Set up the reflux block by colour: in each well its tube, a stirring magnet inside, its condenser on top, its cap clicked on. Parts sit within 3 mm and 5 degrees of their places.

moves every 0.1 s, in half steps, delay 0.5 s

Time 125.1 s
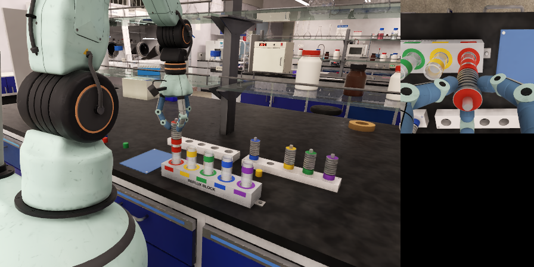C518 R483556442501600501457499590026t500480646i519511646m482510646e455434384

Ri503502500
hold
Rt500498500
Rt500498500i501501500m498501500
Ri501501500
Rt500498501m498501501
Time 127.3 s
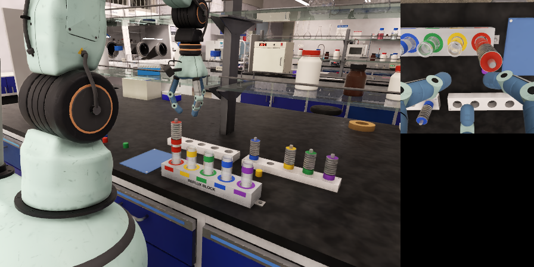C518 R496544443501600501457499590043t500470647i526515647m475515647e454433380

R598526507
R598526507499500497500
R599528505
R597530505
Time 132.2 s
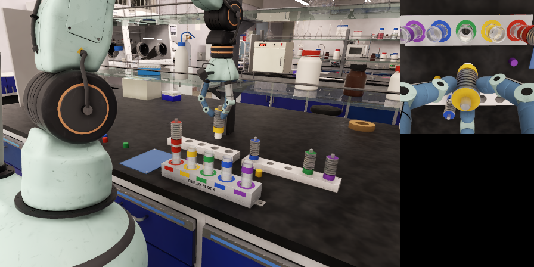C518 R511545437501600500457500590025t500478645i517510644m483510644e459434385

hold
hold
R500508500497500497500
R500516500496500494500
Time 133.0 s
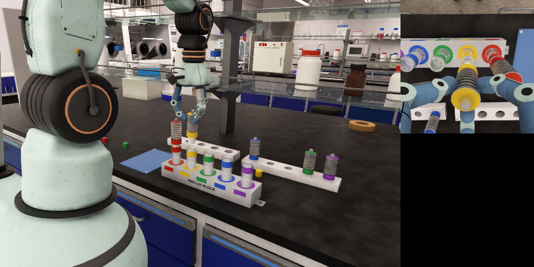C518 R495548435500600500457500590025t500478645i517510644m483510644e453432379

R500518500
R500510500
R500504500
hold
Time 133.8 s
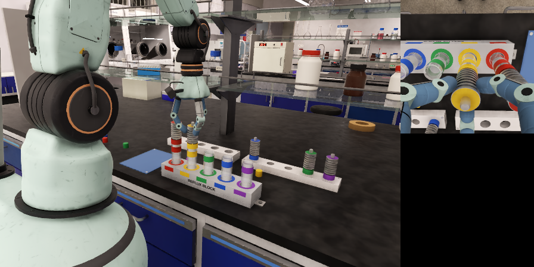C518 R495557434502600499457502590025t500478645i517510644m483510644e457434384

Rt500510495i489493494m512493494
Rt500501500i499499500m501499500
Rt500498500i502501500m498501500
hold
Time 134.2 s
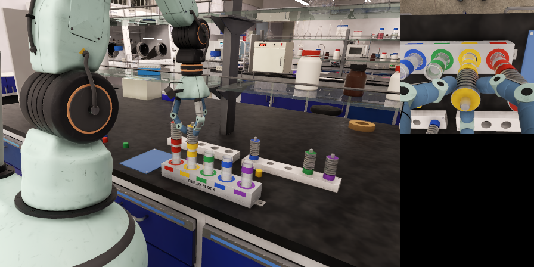C518 R495557434503600498457503590026t500478645i517510644m483510644e457434384

hold
R500502500
hold
Ri499500500
hold
R500494500t500498500i501501500m499500500
R500478500
R501464498t500499500
R503452499
R517452500i501500500m499501500
R546462503t500498501i503501501m497502501
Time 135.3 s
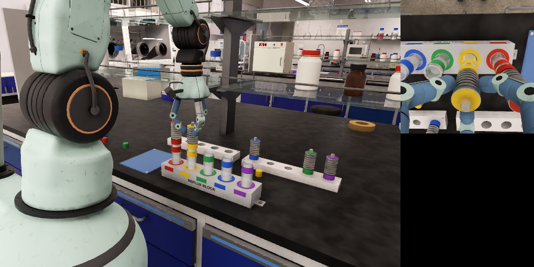C518 R495557434503600498457503590030t500476645i519512644m480511644e457434384

R573476506t500497502i504502502m496503502
R593492505502500501500i504502502m496503502
R604502505t500498501
R603510507t500499500i502501501m498501501
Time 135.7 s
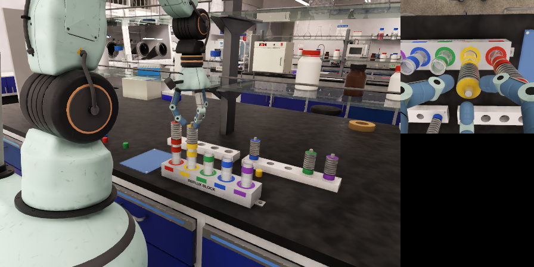C518 R495550434503600498457503590033t500474645i520512644m480511644e454433380

R605516508t500499500
R604518505
R604520505500500500500
R603522507
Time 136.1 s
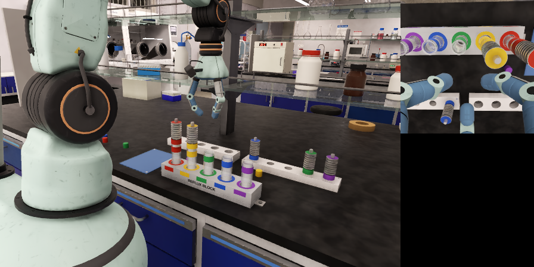C518 R510544435502600499457502590039t500472646i524514646m476514646e457434383

R603524507
R601526506503500499500
R599528505
R602532504
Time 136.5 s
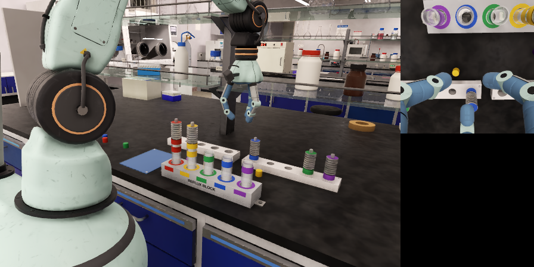C518 R533547436501600499457502590043t500471647i525515647m475515647e471439392

R599538505
R594544508500500500500
R573544506
R544540503
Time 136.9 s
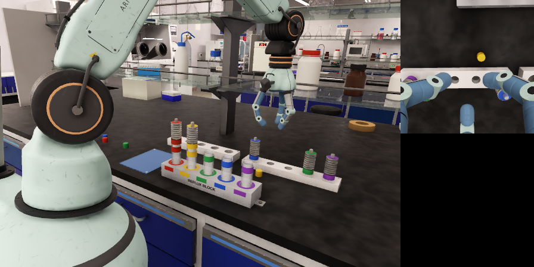C518 R555552437500600499457501590043t500471647i525515647m475515647e488448398

R519528501
R506514502
hold
R500500500
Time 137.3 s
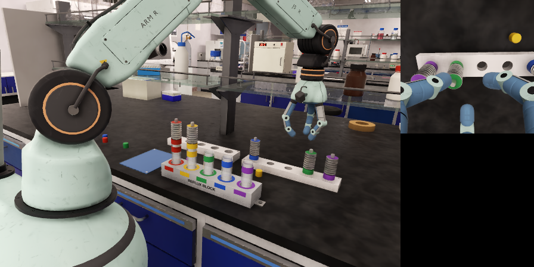C518 R577560438499600499457500591043t500471647i525515647m475515647e505463402

hold
R500504500
R499514502
R497526503502498501500
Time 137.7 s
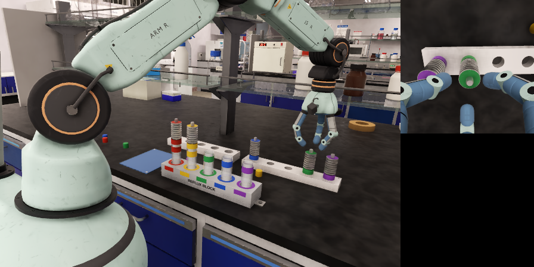C518 R583566438500600499457500590043t500471647i525515647m475515647e510470404

R497540501
R500544500t500502499i498499499m503499499
R500536500t500509497i489494496m511494496
R500522500t500502499i497498499m504498499
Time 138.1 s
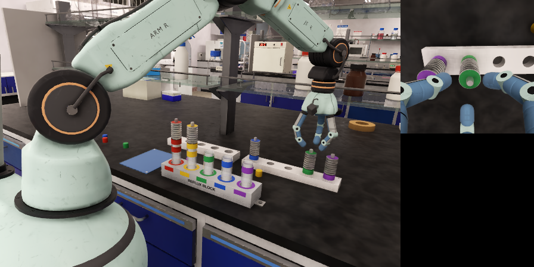C518 R583567438500600499457501591043t500471647i525515647m475515647e510470404

R500508500t500509497i488493495m512493495
Rt500510497i487492494m513492494
Rt500505499i494496498m506496498
Rt500507498i491495497m509495497
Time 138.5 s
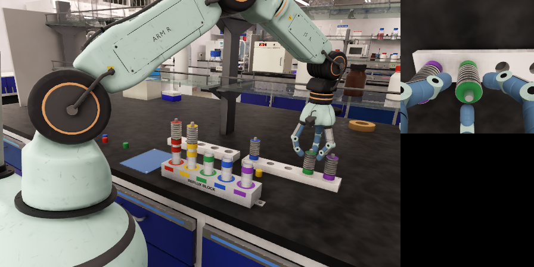C518 R583575438500600500457500590041t500472646i525514646m476514646e512472405

Rt500511495i486492493m514492493
Rt500512495m515492492
Rt500515494i483490491m517490491
hold
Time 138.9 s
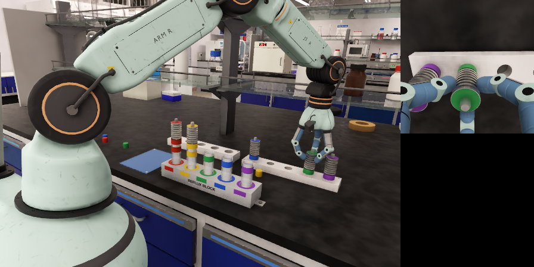C518 R583577438500600500457500590026t500477645i518510644m483510644e513474405

Rt500515494i482490491
Ri482489490m518489489
R500494500t500516493m519489489
R500480500i481488489
R498460499m520488488
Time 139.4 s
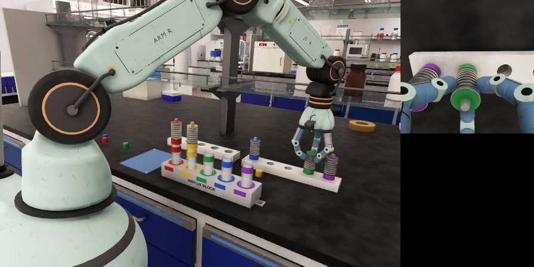C518 R583577438500600500457500590026t500478645i517510644m483510644e513474405

R494440500t500517492
R482426497t500519491i478487487m522487486
R462420493
R439424491t500518491
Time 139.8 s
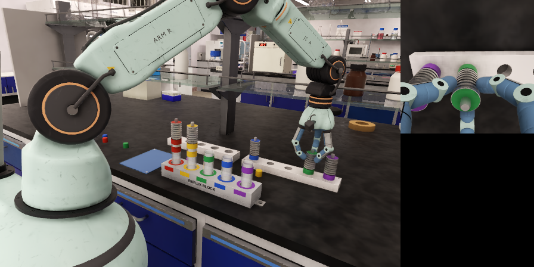C518 R583577438500600500457500590025t500478645i517510644m483510645e513473405

R421440488i479487487
R412456484
R405466484
R403476483
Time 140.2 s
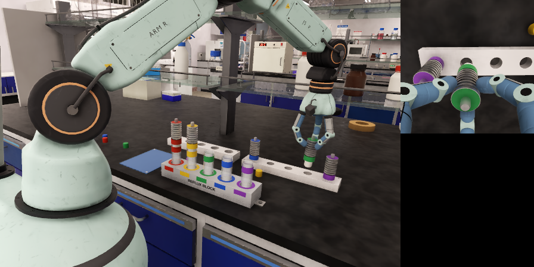C518 R581565438500600500457500590025t500478645i517510644m483510645e508467403

R401482484
R399488483
R399490483m521487487
R402492482
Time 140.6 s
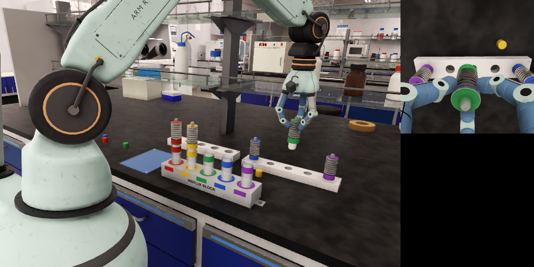C518 R565551435501600501457500590025t500478645i517510645m483510645e494452399

R399496483
R399498483
R403502483
R418508484
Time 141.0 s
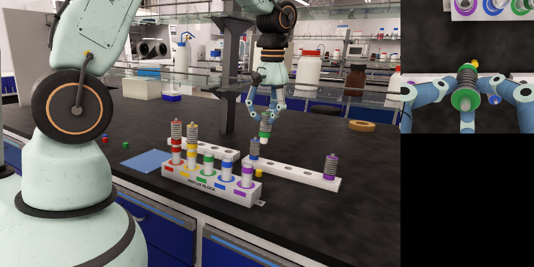C518 R543547432501600501457500590025t500478645i517510645m483510645e477441392

R445514491
R471514497
R489508500
hold
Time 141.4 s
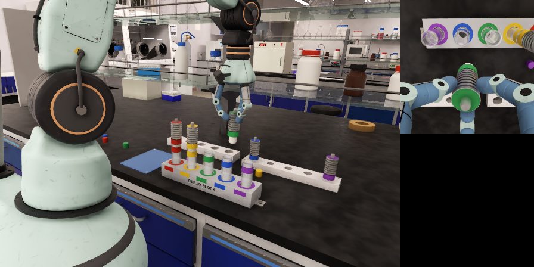C518 R521545428501600501457500590025t500478645i517510645m483510645e461435384

hold
R501508498497502497500
R499516497496500494500
R498520499
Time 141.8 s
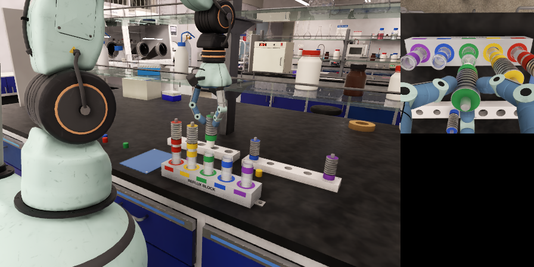C518 R507548426500600500457500590025t500478645i517510645m483510645e455433380

R498522499
R500524500
R500522500
R502516501
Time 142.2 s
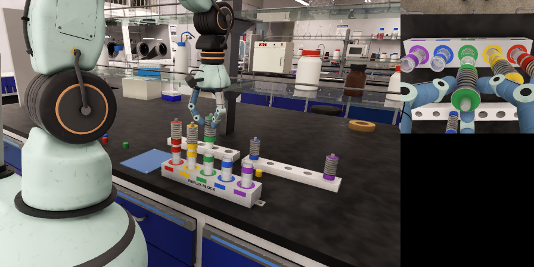C518 R507549426501600499457501590025t500478645i517510645m483510645e455433380

R500512500
hold
hold
hold
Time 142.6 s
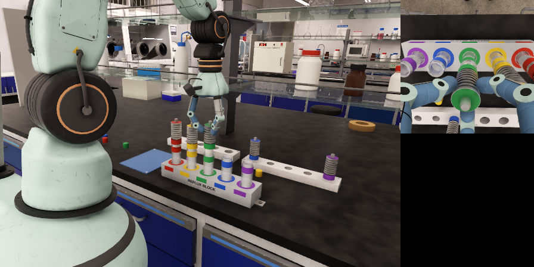C518 R507554426503600499457502590025t500478645i517510645m483510645e457433382

Rt500514493i484490491m516490491
Rt500505498i494496497m506497497
Rt500499500i501500500m499500500
Rt500497500i503501500m498501500
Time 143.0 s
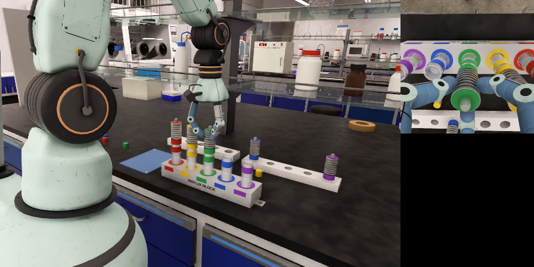C518 R507557426503600499457502590025t500478645i517510645m483510645e459434384

Ri502501500m498501500
hold
hold
Rt500501500
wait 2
R500486500t500498500i501501500m499501500
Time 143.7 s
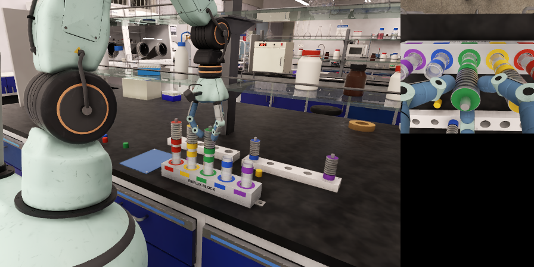C518 R507557426503600499457502590031t500475645i519511645m481511645e459434384

R500468500t500498500
R502454501
R507448505t500499500i502501500m498501500
R525460523t500498501i504502501m497502501
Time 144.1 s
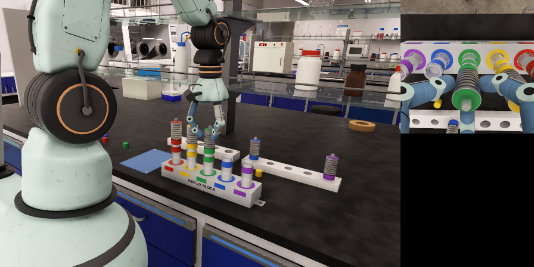C518 R507557426503600499457502590031t500476645i520512645m480512645e459434384

R545476544t500497501m496502501
R560500561i503502501
R571520570i502501501
R575534571501502503500m498501501
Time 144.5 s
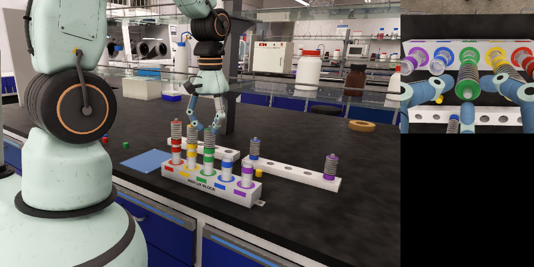C518 R507550426503600499457502590034t500474645i521512645m479512645e455433380

R573538570
R571542570t500499500i501500500
R569546569503500499500
R566550565
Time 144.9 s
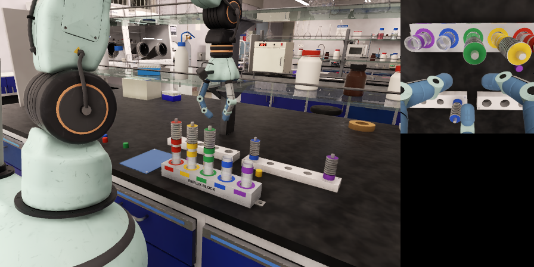C518 R516545434502600498457503590040t500472646i524514646m476514646e461435385

R562552559502500501500
R544546541
R525534523503500499500
R509518510
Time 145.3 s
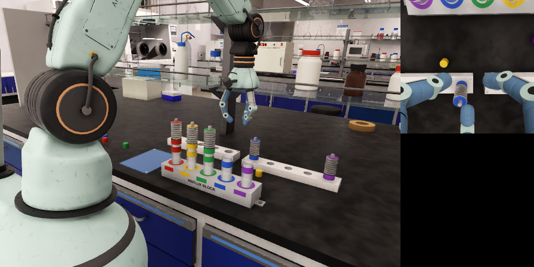C518 R532553450501600498457502590043t500471646i525515646m474515647e477444400

R501506503
hold
hold
R502510501
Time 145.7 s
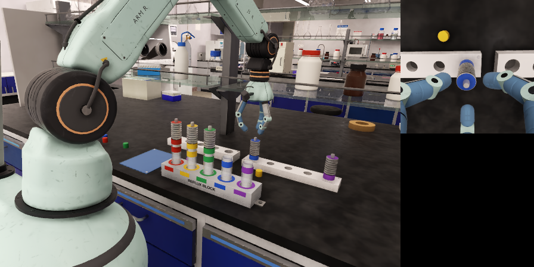C518 R545564462500600498457501590044t500470646i526515646m474515647e490456411

R504520500502500501500
R503534499
R500544500t500504500i496498500m504497500
R499540502
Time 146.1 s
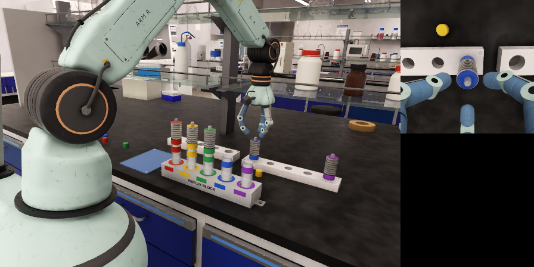C518 R546566463500600499457501590044t500470646i526515646m474515647e491458413

R500528500
R501514498i497498499m504498499
R500504500t500506498i492495497m509495496
Rt500502500i497498499m503498499
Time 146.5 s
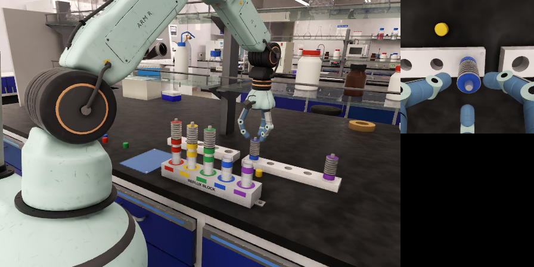C518 R547571463500600500457500590044t500470646i526515646m474515647e492460414

Rt500507498i491495497m509495497
Rt500513495i484491492m516491492
Rt500520490i475486485m525486484
Ri477487485m523487485
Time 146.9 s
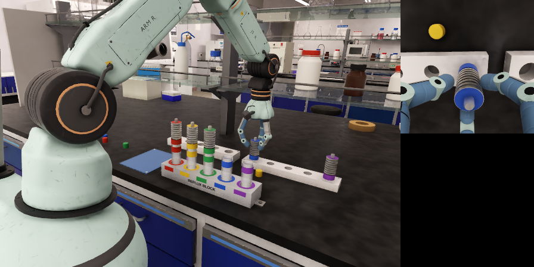C518 R547577463500600500457500590035t500474646i522513646m478512647e494463415

Rt500518491i478488487m522487486
Rt500517492i479488487m521488487
hold
hold
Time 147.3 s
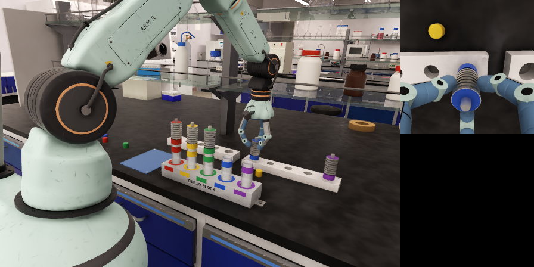C518 R546577463500600500457500590027t500477646i518510645m483510645e494463415

R500484500
R500468500
R498448495
R494434489
R483426472
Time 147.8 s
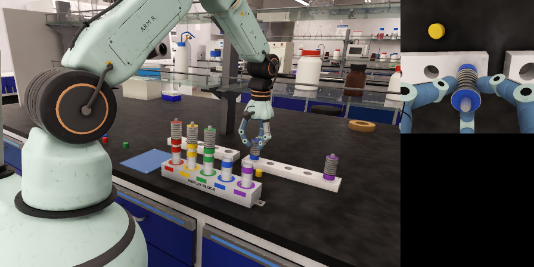C518 R546577463500600500457500590025t500478645i517510645m483510645e494463415

R472426452
R461436435
R456450426
R454462421
